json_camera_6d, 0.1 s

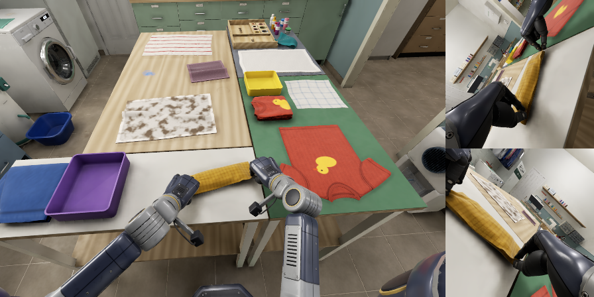R 106 91 693, -9 29 95, -42 -88 23, 0, tips 14 39 125, 17 51 126, 6 45 63, -10 43 56, -22 42 51. L -105 145 646, -9 32 94, -49 81 -32, 0, tips 15 -39 125, 17 -52 126, 6 -45 63, -10 -43 56, -22 -41 51. Base. Camera 621, 0 -65 -76
{"right": {"position": [0.106, 0.091, 0.693], "rotation": [-0.905, 0.375, -0.202, -0.416, -0.879, 0.231], "gripper": 0.000, "thumb": [0.014, 0.039, 0.125], "index": [0.017, 0.051, 0.126], "middle": [0.006, 0.045, 0.063], "ring": [-0.010, 0.043, 0.056], "little": [-0.022, 0.042, 0.051]}, "left": {"position": [-0.105, 0.145, 0.646], "rotation": [0.869, 0.488, -0.082, -0.486, 0.811, -0.325], "gripper": 0.000, "thumb": [0.015, -0.039, 0.125], "index": [0.017, -0.052, 0.126], "middle": [0.006, -0.045, 0.063], "ring": [-0.010, -0.043, 0.056], "little": [-0.022, -0.041, 0.051]}, "base": [0.000, 0.000, 0.000]}

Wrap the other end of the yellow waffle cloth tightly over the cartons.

{"right": {"position": [0.106, 0.096, 0.701], "rotation": [-0.905, 0.374, -0.202, -0.415, -0.880, 0.231], "gripper": 0.000, "thumb": [0.017, 0.062, 0.116], "index": [0.021, 0.029, 0.116], "middle": [0.006, 0.044, 0.063], "ring": [-0.010, 0.043, 0.056], "little": [-0.021, 0.041, 0.051]}, "left": {"position": [-0.105, 0.150, 0.655], "rotation": [0.869, 0.488, -0.082, -0.486, 0.811, -0.325], "gripper": 0.000, "thumb": [0.018, -0.063, 0.115], "index": [0.020, -0.030, 0.116], "middle": [0.006, -0.045, 0.063], "ring": [-0.010, -0.043, 0.056], "little": [-0.021, -0.041, 0.052]}, "base": [0.000, 0.000, 0.000]}
